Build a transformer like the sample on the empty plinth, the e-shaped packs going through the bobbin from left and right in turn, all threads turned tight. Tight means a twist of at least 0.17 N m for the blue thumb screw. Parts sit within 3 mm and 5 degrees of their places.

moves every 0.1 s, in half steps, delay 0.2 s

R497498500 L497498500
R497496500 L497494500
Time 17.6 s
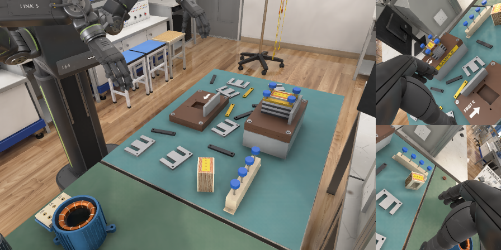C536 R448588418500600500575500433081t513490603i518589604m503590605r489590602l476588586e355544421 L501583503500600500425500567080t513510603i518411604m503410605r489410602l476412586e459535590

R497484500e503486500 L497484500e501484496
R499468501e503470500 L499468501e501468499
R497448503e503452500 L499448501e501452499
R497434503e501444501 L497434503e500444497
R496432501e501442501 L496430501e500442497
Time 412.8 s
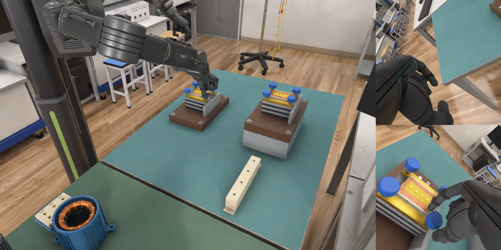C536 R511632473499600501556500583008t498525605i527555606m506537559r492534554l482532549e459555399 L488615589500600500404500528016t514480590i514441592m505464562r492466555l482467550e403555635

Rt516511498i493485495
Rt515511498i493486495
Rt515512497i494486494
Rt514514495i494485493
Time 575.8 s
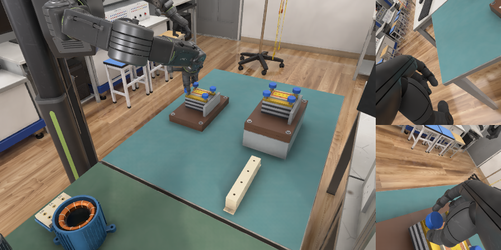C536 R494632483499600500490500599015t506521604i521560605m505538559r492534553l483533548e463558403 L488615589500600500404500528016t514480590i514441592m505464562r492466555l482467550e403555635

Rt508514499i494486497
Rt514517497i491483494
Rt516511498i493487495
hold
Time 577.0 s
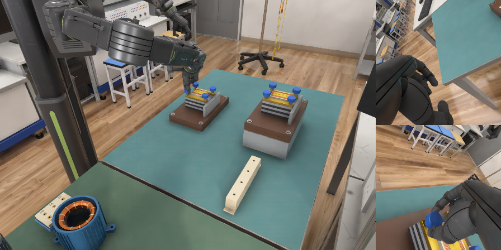C536 R494632483499600500490500599009t509524605i517555605m505538559r492534553l483533548e463558403 L488615589500600500404500528016t514480590i514441592m505464562r492466555l482467550e403555635

Rt503497500i497504500
Rt501496500i498505500
Rt498497499i503503499
Rt491500500i509500500
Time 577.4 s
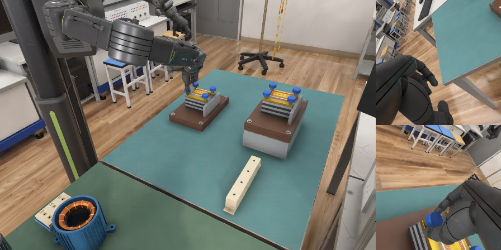C536 R494632483499600500490500599013t514522605i512558606m505538559r492534553l483533548e463558403 L488614589500600500404500528016t514480590i514441592m505464562r492466555l482467550e403555635

Rt486504500i513496500
Rt486507500i513493500
Rt493509499i506492499
Rt505513499i498488498
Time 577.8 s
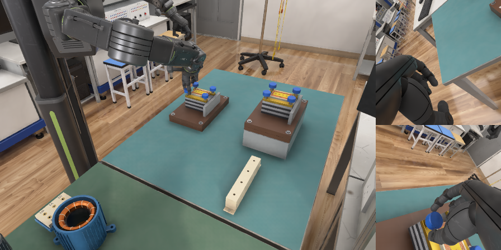C536 R494632483499600500490500599013t503522605i523558605m505538559r492534553l483533548e463558403 L488615589500600500404500528016t514480590i514441592m505464562r492466555l482467550e403555635

Rt513517497i491484495
Rt514517496i491484494
Rt516511498i493488495
Rt516512498
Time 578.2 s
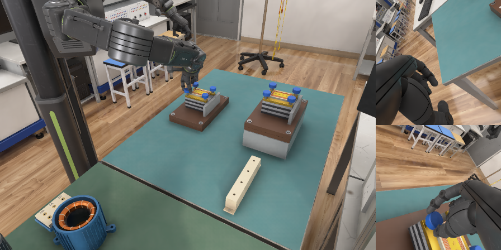C536 R494632483499600500490500599001t500530604i525550605m505538559r492534553l483533548e463558403 L488615588500600500404500528016t514480590i514441592m505464562r492466555l482467550e403555635

Rt516513496i494487494
Rt515515495i494486494
Rt514517493i493485493
Rt513518493
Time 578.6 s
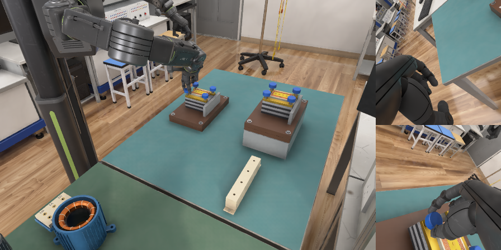C536 R494632483499600500490500599006t504526605i523552605m505538559r492534553l483533548e463558403 L488615589500600500404500528016t514480590i514441592m505464562r492466555l482467550e403555635

Rt512520492
Ri499482493
Rt508521492
Rt501498499i498503500
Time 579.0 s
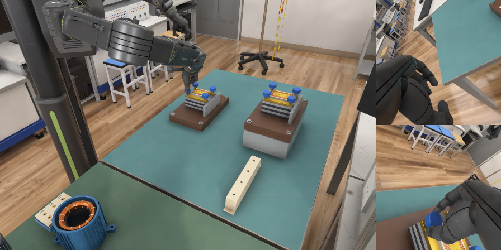C536 R494632483499600500490500599010t512524605i515555605m505538559r492534553l483533548e463558403 L488615589500600500404500528016t514480590i514441592m505464562r492466555l482467550e403555635

Rt500496499i499505500
Rt498496500i501505500
Rt493498500i507502500
Rt487502500i512498500
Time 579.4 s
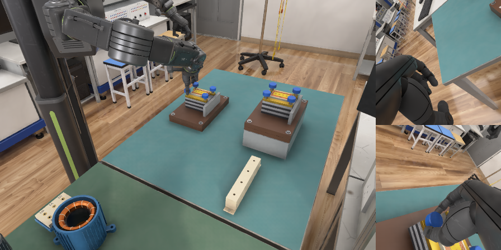C536 R494632483499600500490500599014t514522604i512559605m505538559r492534553l483533548e463558403 L488614589500600500404500528016t514480590i514441592m505464562r492466555l482467550e403555635

Rt485507500i514494500
Rt490508500i509492500
Rt500511500i501490499
Rt510515498i493485496
